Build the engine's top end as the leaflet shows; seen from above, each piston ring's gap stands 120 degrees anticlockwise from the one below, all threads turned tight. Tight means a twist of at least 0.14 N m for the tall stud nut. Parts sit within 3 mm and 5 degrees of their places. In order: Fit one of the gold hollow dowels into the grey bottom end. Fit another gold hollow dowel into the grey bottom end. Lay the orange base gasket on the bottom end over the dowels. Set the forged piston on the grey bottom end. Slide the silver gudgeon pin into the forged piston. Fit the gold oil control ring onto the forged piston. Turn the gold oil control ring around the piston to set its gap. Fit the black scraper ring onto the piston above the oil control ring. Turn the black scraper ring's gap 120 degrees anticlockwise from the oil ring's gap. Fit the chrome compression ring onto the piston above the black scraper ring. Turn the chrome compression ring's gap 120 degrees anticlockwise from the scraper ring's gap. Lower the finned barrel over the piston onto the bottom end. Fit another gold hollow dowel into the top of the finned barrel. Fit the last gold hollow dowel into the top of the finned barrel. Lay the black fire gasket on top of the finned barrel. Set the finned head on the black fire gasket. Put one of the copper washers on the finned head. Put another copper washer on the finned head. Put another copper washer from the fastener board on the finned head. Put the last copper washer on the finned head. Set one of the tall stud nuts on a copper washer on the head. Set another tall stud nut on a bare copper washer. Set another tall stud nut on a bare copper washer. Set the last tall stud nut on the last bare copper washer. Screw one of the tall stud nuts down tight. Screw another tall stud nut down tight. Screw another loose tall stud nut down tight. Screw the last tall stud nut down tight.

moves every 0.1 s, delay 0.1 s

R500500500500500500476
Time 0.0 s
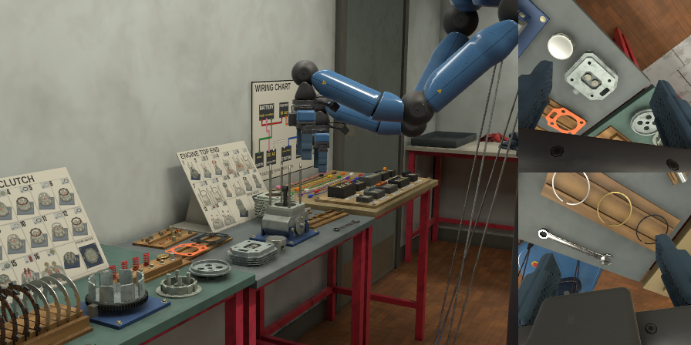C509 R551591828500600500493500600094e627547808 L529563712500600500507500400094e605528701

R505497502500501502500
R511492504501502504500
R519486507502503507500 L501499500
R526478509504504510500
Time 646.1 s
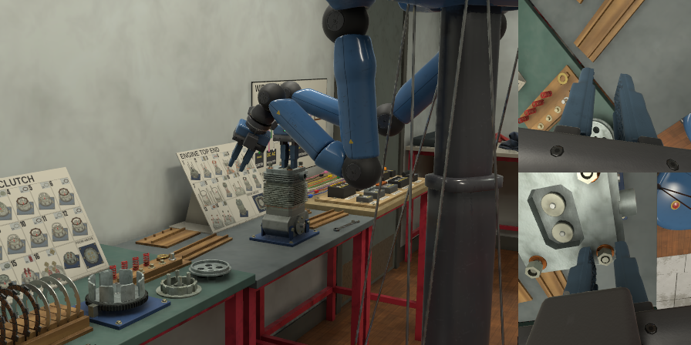C509 R521579763500600500591500459021e592538730 L480570709457585530590542509022e561562653

R500499500500443500500
R500499500500443500500
R500500500500443500500
R501500500500443500500
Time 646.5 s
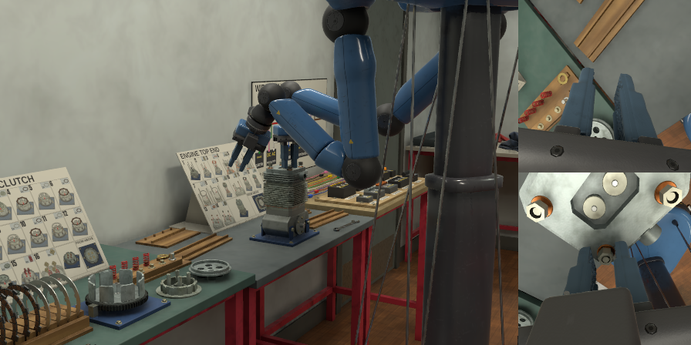C509 R521579763500600500590500544021e592538730 L480570709457585530590542509022e561562653

R501500500500444500500
R500500500500444500500
R500500500500443500500
R500499500500443500500
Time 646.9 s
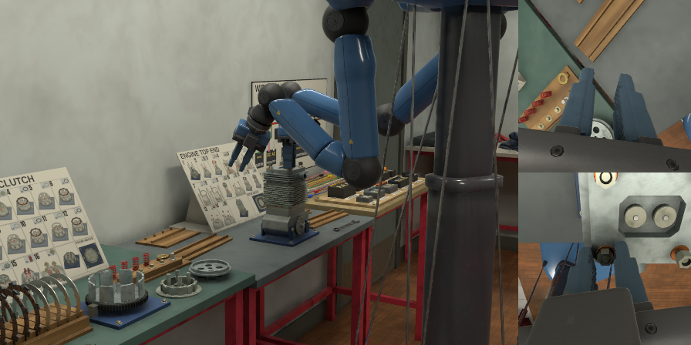C509 R521579763500600500524500597021e592538730 L480570709457585530590542509022e561562653

R500499500500443500500
R500500500500443500500
R500500499500444500500
R500500499500444500500
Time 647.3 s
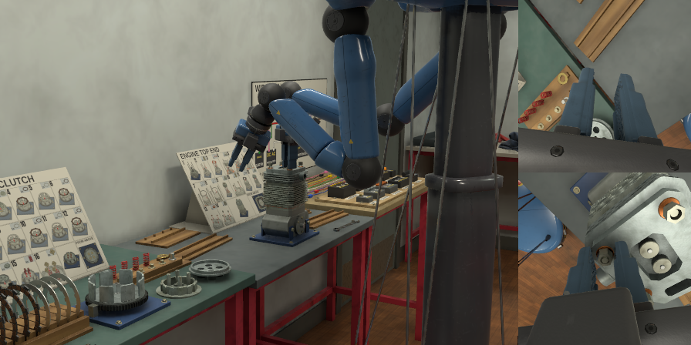C509 R521579763500600500450500587021e592538730 L480570709457585530590542509022e561562653

R500499500500443500500
R500499500500443500500
R501500500500443500500
R501500500500443501500
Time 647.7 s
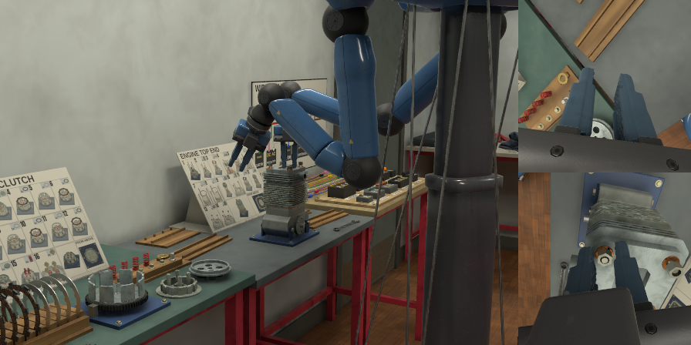C509 R521579763500600500400500507021e591538730 L480570709457585530590542509022e561562653

R500500500500447501479
R500500500500468500500
R500499500500489500500
hold
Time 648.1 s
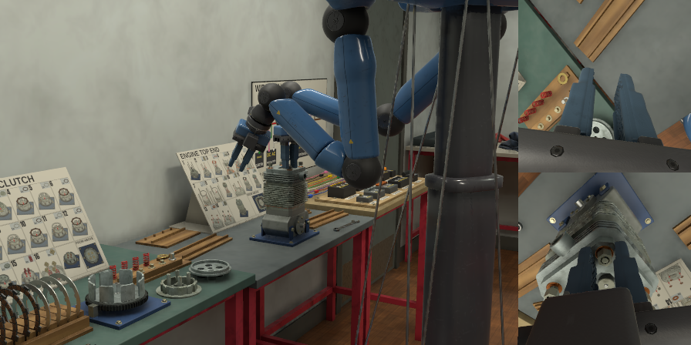C509 R521579763500600500415500448014e592538730 L480570709457585530590542509022e561562653

hold
hold
R500500500500504500500
R500500500500524500500
R500500500500546500500
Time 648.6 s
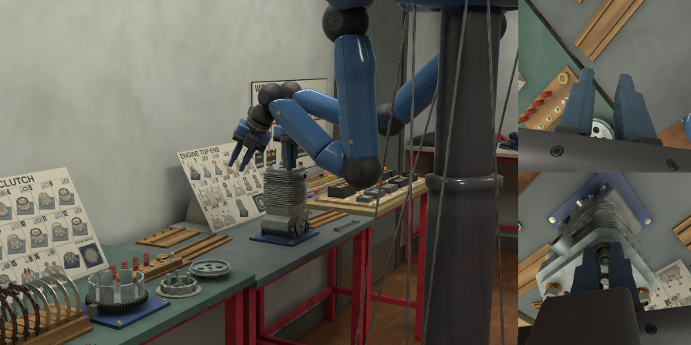C509 R521579763500600500414500448012e592538730 L480570709457585530590542509022e561562653

R500500500500555500500
R500500500500556500500
R500500500500556500500
R500499500500556500500
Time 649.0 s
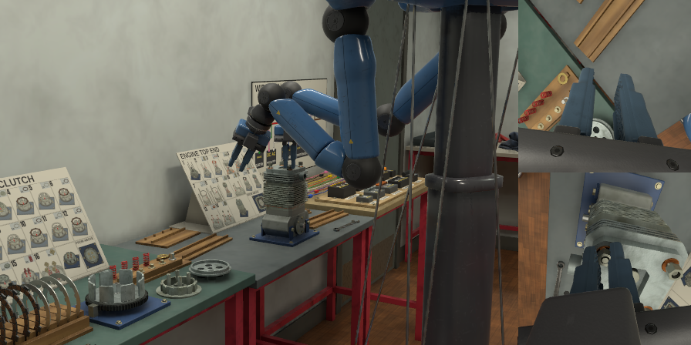C509 R521579763500600500403500525012e592538730 L480570709457585530590542509022e561562653

R500499500500556500500
R500499500500552500500
R500499500500533500500
hold
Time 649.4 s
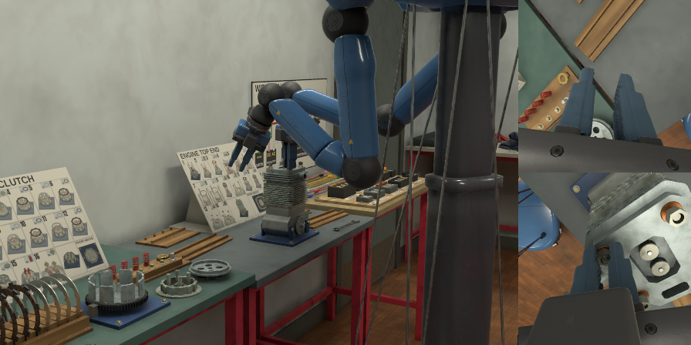C509 R521579763499600500453500588012e592538730 L480570709457585530590542509022e561562653

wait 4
R500500500
hold
hold
R500500500499524500500
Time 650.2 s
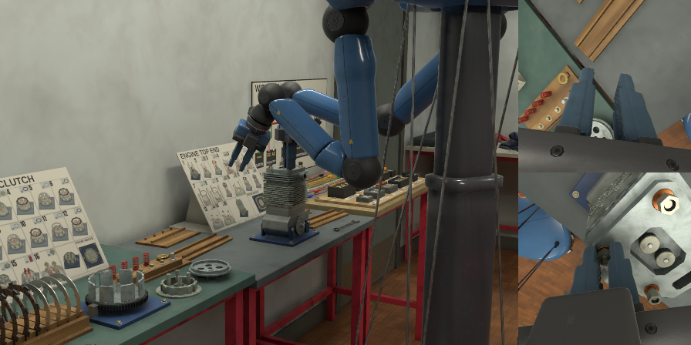C509 R521579763500600500462500593012e592538730 L480569709457585530590542509022e561562653

R500500500499548500500
R500500500500556500500
R500500500500556500500
R500500500500556500500
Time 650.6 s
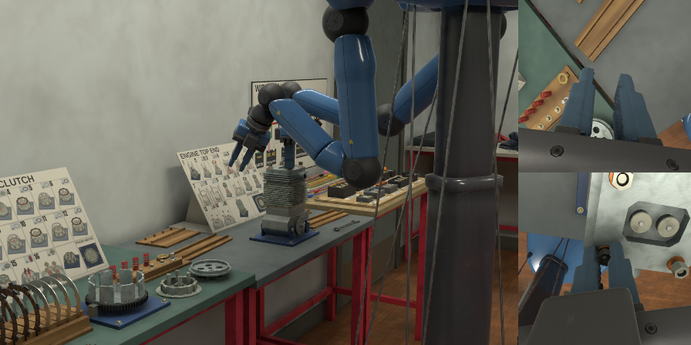C509 R521579763499600500530500596012e592538730 L480570709457585530590542509022e561562653

R500500500500556500500
R500500499499556500500
R500500499499557500500
R500500499500557500500
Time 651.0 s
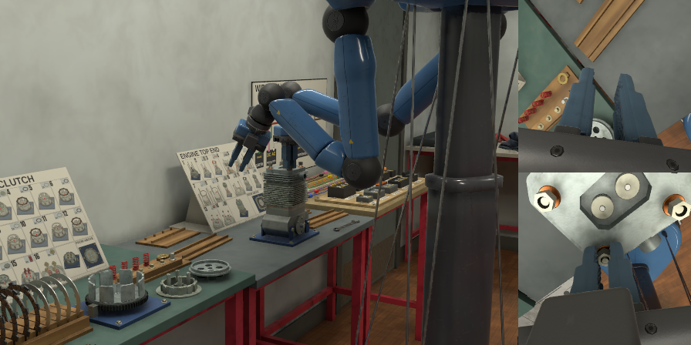C509 R521579763500600500592500540012e592538730 L480570709457585530590542509022e561562653

R500500499500556500500
R500500499499556500500
R500500499499553500500
R500500500500540500500
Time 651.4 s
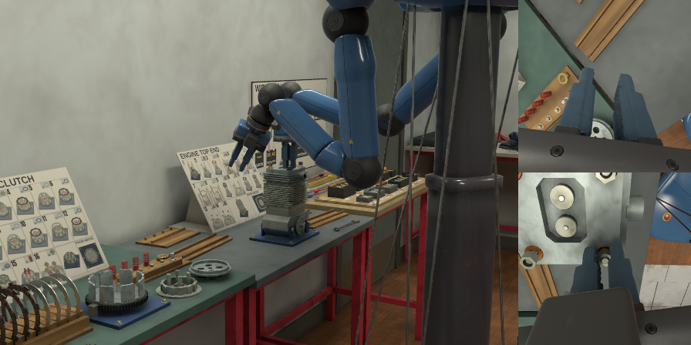C509 R521579763500600500590500456012e592538730 L480570709457585530590542509022e561562653

R500500500500526500500
R500500500500520500500
R500500499500517500500
R500500499500514500500
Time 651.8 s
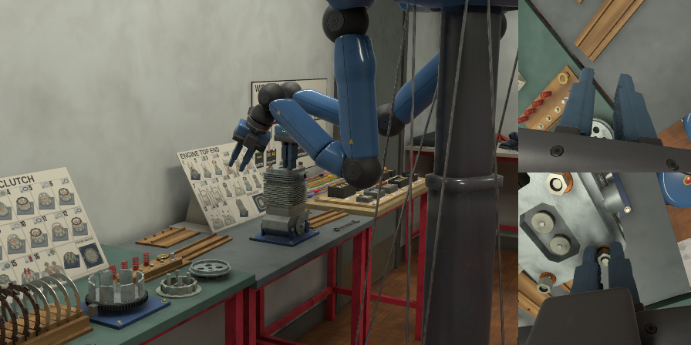C509 R521579763500600500565500424012e592538730 L480570709457585530590542509022e561562653

R500500499500510500500
R500500500500508500500
R500500500500508500500
R500500500500509500500
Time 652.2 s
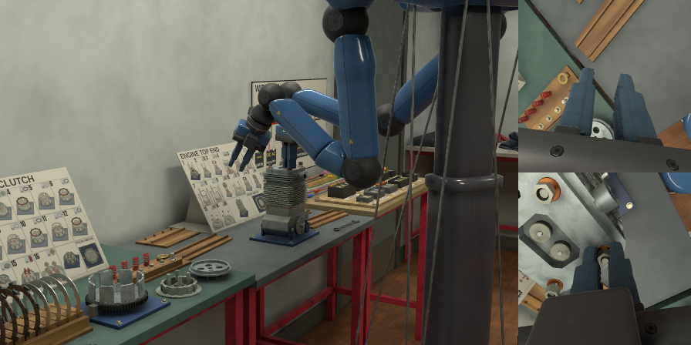C509 R521579763500600500553500415012e592538730 L480570709457585530590542509022e561562653

R500500500500509500500
R500500500500508500500
R500500500500508500500
R500500500500509500500
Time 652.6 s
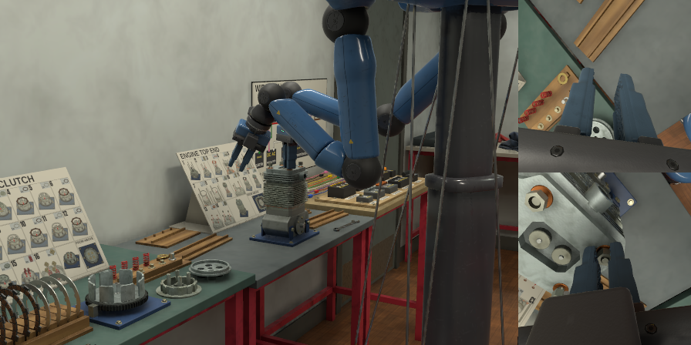C509 R521579763500600500542500409013e592538730 L480570709457585530590542509022e561562653

R500500500500509500500
R500500500500509500500
R500500500500509500500
R500500500500508500500
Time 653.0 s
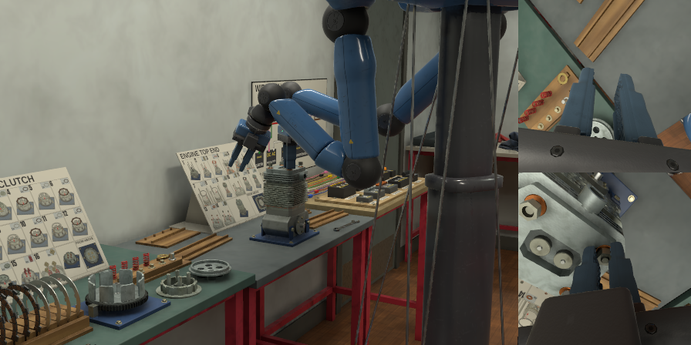C509 R521579763500600500530500405013e592538730 L480570709457585530590542509022e561562653

R500500500500508500500
R500500500500509500500
R500500500500509500500
R500500500500508500500
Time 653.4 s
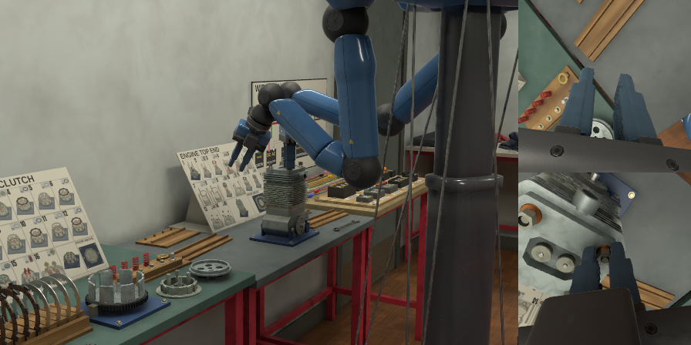C509 R521579763500600500518500402014e592538730 L480570709457585530590542509022e561562653

R500500500500508500500
R500500500500509500500
R500500500500509500500
R500500500500508500500
